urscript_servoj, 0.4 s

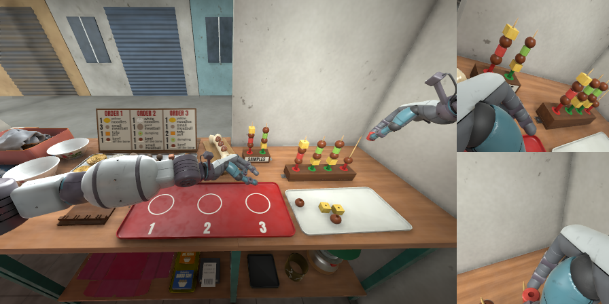R joints 122 72 -80 99 74 -58 69, 829 -430 253, 24 44 -87, 88 -47 0, 6, tips 21 38 153, 24 74 154, 9 56 78. L joints 95 56 -79 120 48 -22 101, 681 -5 106, -7 -89 -44, -100 6 3, 16, tips 21 -32 153, 23 -83 155, 8 -54 92. Torso joints 380. Base. Head 10 34. Camera 241 15 509, 82 14 -56, 17 -98 0
servoj([2.1338, 1.2572, -1.3950, 1.7288, 1.2841, -1.0147, 1.2112]) # right
rq_move(241) # right
set_thumb([0.021, 0.038, 0.153]) # right
set_index([0.024, 0.074, 0.154]) # right
set_middle([0.009, 0.056, 0.078]) # right
servoj([1.6523, 0.9762, -1.3710, 2.1021, 0.8370, -0.3806, 1.7550]) # left
rq_move(221) # left
set_thumb([0.021, -0.032, 0.153]) # left
set_index([0.023, -0.083, 0.155]) # left
set_middle([0.008, -0.054, 0.092]) # left
set_torso([0.380])
set_base([0.000, 0.000, 0.0000])
set_head([0.1736, 0.5924])

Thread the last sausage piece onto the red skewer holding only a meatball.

servoj([2.1387, 1.2118, -1.3978, 1.6265, 1.3004, -1.0080, 1.1615]) # right
rq_move(255) # right
set_thumb([0.025, 0.055, 0.148]) # right
set_index([0.027, 0.058, 0.149]) # right
servoj([1.6460, 0.9755, -1.3729, 2.0991, 0.8335, -0.3756, 1.7545]) # left
set_thumb([0.021, -0.033, 0.153]) # left
set_index([0.023, -0.082, 0.155]) # left
set_torso([0.383])
set_base([0.000, 0.000, -0.0001])
